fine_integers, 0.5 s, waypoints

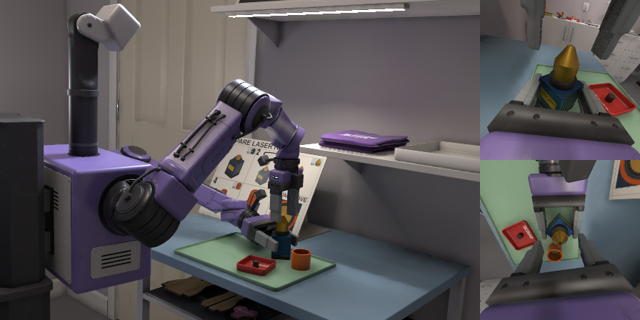R 569 -99 125, 2 1 -100, 97 22 2, 68. L 570 -105 46, 6 -98 -20, -100 -6 0, 70. Base. Camera -434 -1113 499, 63 76 -16, 77 -63 5
56943,-9905,12533,19531,24467,281,6791,57016,-10463,4637,14016,-13248,11514,7004,0,0,0

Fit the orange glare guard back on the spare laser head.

56605,-12262,13866,4005,30017,1529,6791,57056,-10502,4616,14041,-13247,11494,6037,6,-1,0
